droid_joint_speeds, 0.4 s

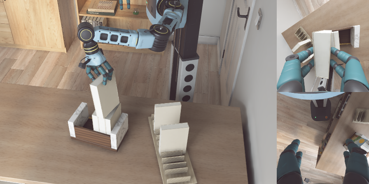R joints 124 10 -80 102 127 -98 7, 283 46 507, 0 0 -100, 0 100 0, 112, tips 19 -66 131, 19 66 131, -19 66 131, -19 -66 131. L joints 97 64 -83 70 -103 116 -44, 472 512 390, -20 19 -96, 67 -69 -28, 33, tips 19 24 130, 19 -25 131, -19 -25 131, -19 24 131. Torso joints 804. Base. Camera 599 1660 1299, -18 -74 -65, -97 24 0

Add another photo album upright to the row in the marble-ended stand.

[0.01, -0.01, 0.01, -0.02, 0.01, -0.01, 0.00, 0.00, 0.000, 0.000, 0.000, 0.000, 0.000, 0.000, 0.000, 0.000, 0.000, 0.000, 0.000, 0.000, 0.12, -0.63, -0.23, -0.65, 0.16, -0.04, 0.36, 0.84, 0.000, 0.001, 0.003, 0.000, 0.000, 0.000, 0.000, 0.003, -0.002, 0.000, 0.000, 0.000, -0.006, 0.000, 0.000, 0.000]
